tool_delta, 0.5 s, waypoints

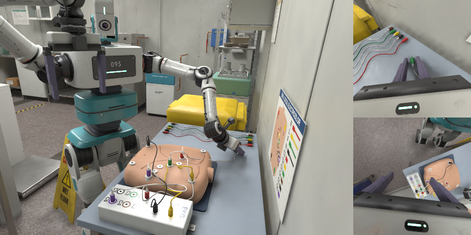R -282 165 663, 0 100 0, 74 0 68, 128. L 324 521 988, 63 62 47, 60 0 -80, 29. Base. Camera 538, 1 34 94, 100 -3 0

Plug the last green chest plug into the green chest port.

R501499500 L511500490501500501471 B500500500
